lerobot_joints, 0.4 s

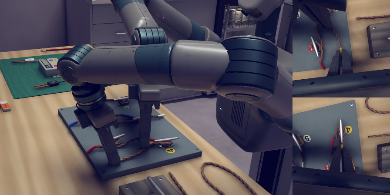R joints 124 -4 -101 91 -56 78 98, 469 159 40, 0 0 -100, 18 98 0, 6. L joints 128 31 -126 90 -43 88 54, 561 209 31, -31 -6 -95, -17 98 0, 6. Torso joints 455. Camera 743 996 553, -28 -87 -41, -96 29 5
{"right_j1.pos": 124.2, "right_j2.pos": -4.3, "right_j3.pos": -100.8, "right_j4.pos": 90.6, "right_j5.pos": -55.6, "right_j6.pos": 78.0, "right_j7.pos": 98.3, "right_grip.pos": 5, "left_j1.pos": 127.7, "left_j2.pos": 31.3, "left_j3.pos": -126.0, "left_j4.pos": 90.5, "left_j5.pos": -42.9, "left_j6.pos": 88.2, "left_j7.pos": 53.5, "left_grip.pos": 5, "t1.pos": 455.0}

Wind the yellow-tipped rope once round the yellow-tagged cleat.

{"right_j1.pos": 131.8, "right_j2.pos": 1.7, "right_j3.pos": -107.0, "right_j4.pos": 102.4, "right_j5.pos": -50.1, "right_j6.pos": 70.2, "right_j7.pos": 133.3, "right_grip.pos": 0, "left_j1.pos": 128.6, "left_j2.pos": 34.8, "left_j3.pos": -122.6, "left_j4.pos": 97.7, "left_j5.pos": -43.9, "left_j6.pos": 87.6, "left_j7.pos": 60.7, "left_grip.pos": 0, "t1.pos": 453.5}
